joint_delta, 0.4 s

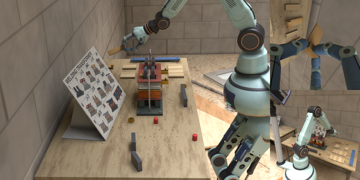R joints 27 21 117 -26 -22 34, 569 -260 206, 79 -26 -55, 45 -38 81, 18, tips 0 -22 146, 5 3 140, -19 13 147. Torso joints 289. Base. Camera 688 1558 802, -8 -90 -43, -99 11 -4

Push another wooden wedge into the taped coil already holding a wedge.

R425335558470673217485t500514494i499499500m512482491
